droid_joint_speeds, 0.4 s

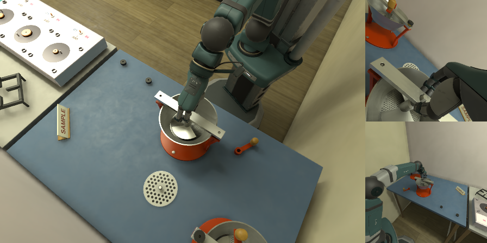R joints -20 14 85 44 -1, 607 220 194, 1 0 -100, 93 36 1, 23, tips 15 26 124, 21 64 126, 4 65 125. Torso joints 474. Camera 798 433 741, -26 -34 -90, -83 56 3

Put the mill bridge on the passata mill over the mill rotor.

[0.00, 0.01, 0.08, -0.09, 0.00, 0.91, 0.000, 0.002, -0.001, 0.000, 0.000, 0.000, 0.000, 0.000, 0.000, 0.000]
